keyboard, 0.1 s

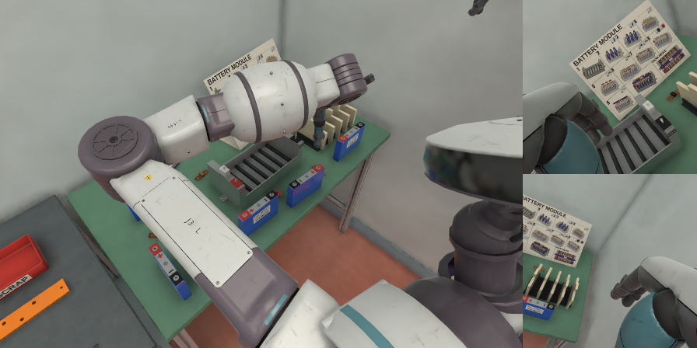R 576 303 759, 0 100 0, -50 0 87, 119, tips 21 -13 152, 30 130 154, 6 130 155. L 105 560 661, 0 100 1, 62 1 -78, 92, tips 22 5 153, 30 -108 155, 6 -108 154. Base. Camera 850, -1 75 66, 100 2 0

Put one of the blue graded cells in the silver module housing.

L> d8 f22 s3 x17 thumb 0 -4 0 index 0 4 0 middle 0 3 0
